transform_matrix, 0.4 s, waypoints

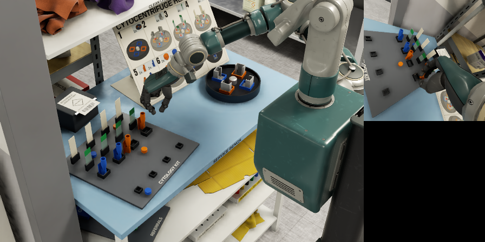R 569 -42 111, 1 2 -100, 66 75 2, 10, tips 15 35 124, 24 59 125, 6 61 124, -10 40 65, -21 39 59. Base. Camera -343 834 1113, 52 -56 -64, -74 -68 0
matrix: -0.751 0.660 0.011 0.569 0.660 0.751 0.022 -0.042 0.006 0.024 -1.000 0.111; gripper: 0.010; thumb: 0.015 0.035 0.124; index: 0.024 0.059 0.125; middle: 0.006 0.061 0.124; ring: -0.010 0.040 0.065; little: -0.021 0.039 0.059
base: 0.000 0.000 0.000

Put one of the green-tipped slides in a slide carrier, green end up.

matrix: -0.437 0.899 0.031 0.594 0.900 0.436 0.025 0.106 0.009 0.039 -0.999 0.118; gripper: 0.012; thumb: 0.015 0.034 0.124; index: 0.023 0.060 0.125; middle: 0.006 0.061 0.125; ring: -0.010 0.041 0.066; little: -0.021 0.039 0.060
